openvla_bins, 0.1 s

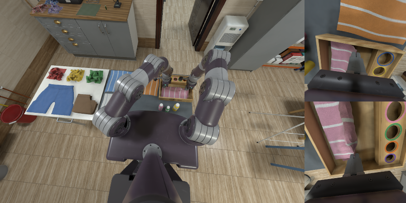R 314 -116 925, 0 37 93, 8 -93 37, 3. L 110 -139 933, 0 36 93, 9 -93 36, 2. Base. Camera 1710, 0 -36 -93

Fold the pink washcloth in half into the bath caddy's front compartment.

128 126 133 128 128 128 5 129 126 133 128 128 128 3 128 128 128
